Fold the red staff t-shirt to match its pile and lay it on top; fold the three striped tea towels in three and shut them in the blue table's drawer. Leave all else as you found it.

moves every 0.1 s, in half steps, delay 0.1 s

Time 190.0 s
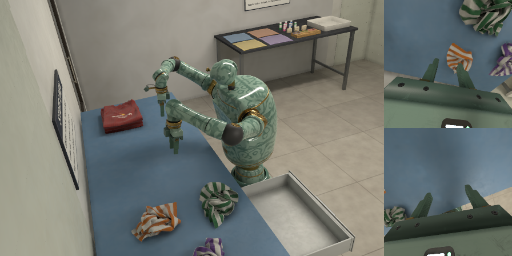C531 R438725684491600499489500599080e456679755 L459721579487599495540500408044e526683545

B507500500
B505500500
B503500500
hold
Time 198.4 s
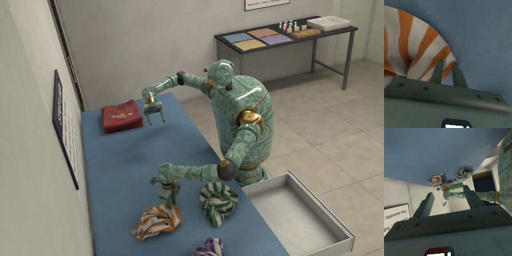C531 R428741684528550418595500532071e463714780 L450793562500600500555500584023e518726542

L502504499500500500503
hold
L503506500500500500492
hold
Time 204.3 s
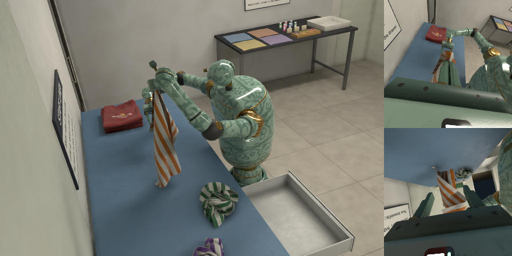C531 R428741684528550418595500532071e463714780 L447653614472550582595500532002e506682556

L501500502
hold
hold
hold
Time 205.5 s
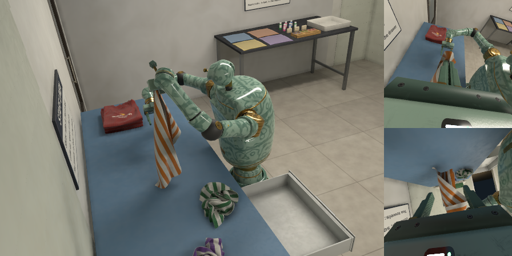C531 R428741684528550418595500532071e463714780 L447653614472550582595500532002e506682556

hold
hold
hold
hold
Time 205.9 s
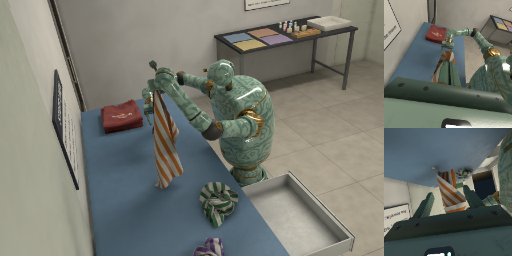C531 R428741684528550418595500532071e463714780 L447653614472550582595500532002e506682556

hold
hold
hold
hold
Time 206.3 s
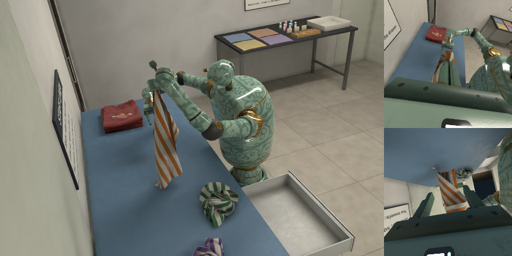C531 R428741684528550418595500532071e463714780 L447653614472550582595500532002e506682556

hold
hold
hold
hold
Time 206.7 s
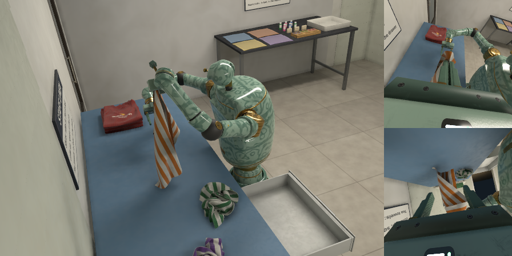C531 R428741684528550418595500532071e463714780 L447653614472550582595500532002e506682556

hold
hold
hold
hold
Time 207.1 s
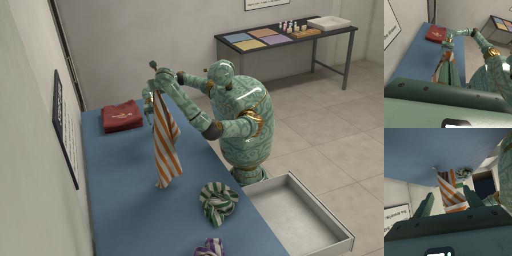C531 R428741684528550418595500532071e463714780 L447653614472550582595500532002e506682556

hold
hold
hold
hold
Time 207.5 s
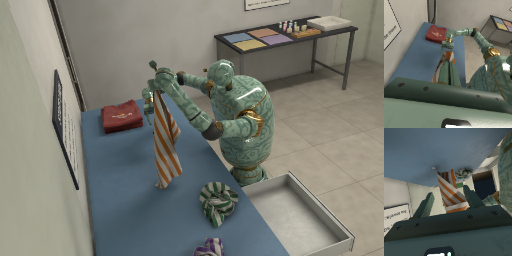C531 R428741684528550418595500532071e463714780 L447653614472550582595500532002e506682556

hold
hold
hold
hold
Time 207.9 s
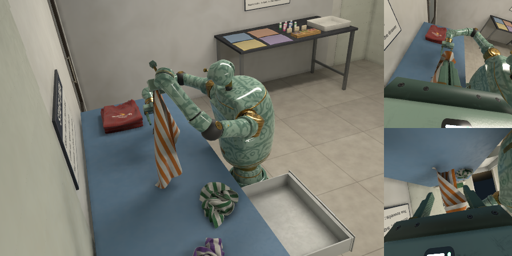C531 R428741684528550418595500532071e463714780 L447653614472550582595500532002e506682556

hold
hold
hold
hold
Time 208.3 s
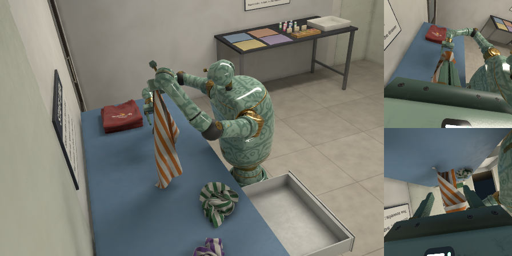C531 R428741684528550418595500532071e463714780 L447653614472550582595500532002e506682556

hold
hold
hold
hold
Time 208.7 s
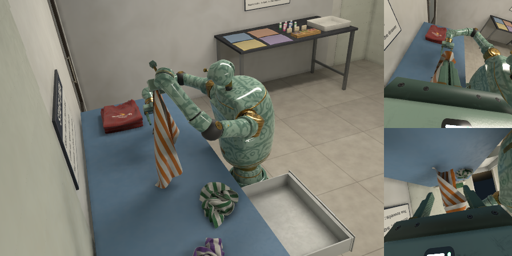C531 R428741684528550418595500532071e463714780 L447653614472550582595500532002e506682556

hold
hold
hold
hold
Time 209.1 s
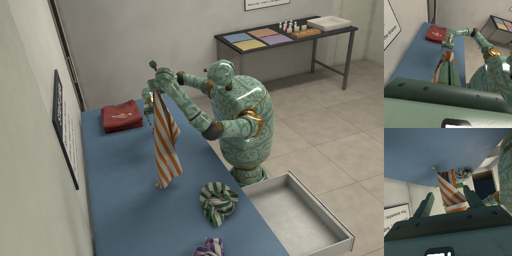C531 R428741684528550418595500532071e463714780 L447653614472550582595500532002e506682556

R506480492488500495500e501496502 L503510500
R511460482476500491500 L503520500498500501500
R511450477471500491500 L502524499497500500500
R511450477471500491500 L503522500
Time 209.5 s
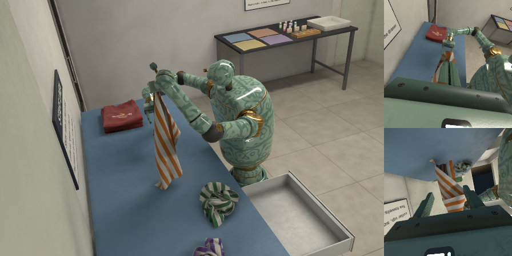C531 R430736681530540413595500532071e463714781 L447656614472551582595500533002e506684555

R513452478471500491500 L501524502
R513452478471500491500 L502522499497500500500
R513450478471500491500 L502522499
R511454482474500491500 L503522500497502500500
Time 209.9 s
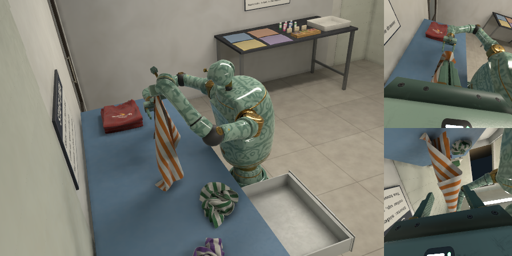C531 R432726677532519407595500532071e463716781 L447661613472552581594500533002e507687553

R506472489483500493500 L501514502
hold
R503496500
hold
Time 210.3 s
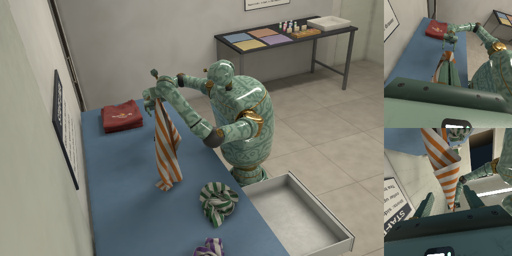C531 R433721675532509406595500532071e463717780 L447664614473553580595500532002e507689552

hold
hold
hold
hold
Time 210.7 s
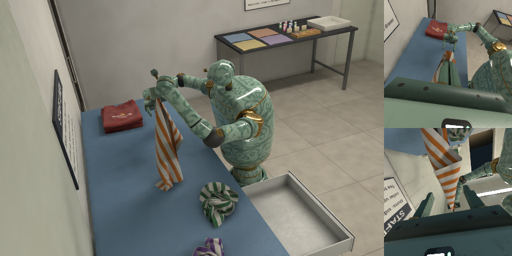C531 R433721675532509406595500532071e463717780 L447664614473553580595500532002e507689552

hold
hold
hold
hold
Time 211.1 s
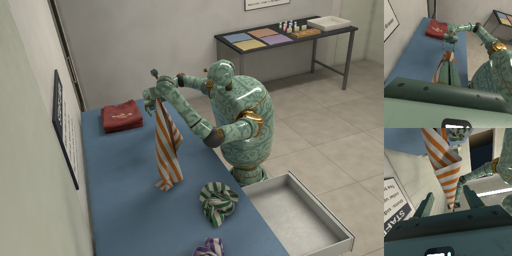C531 R433721675532509406595500532071e463717780 L447664614473553580595500532002e507689552

hold
hold
hold
hold
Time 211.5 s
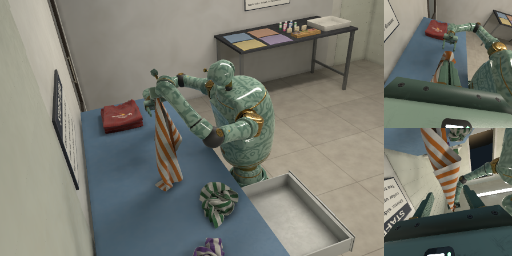C531 R433721675532509406595500532071e463717780 L447664614473553580595500532002e507689552

hold
hold
hold
hold
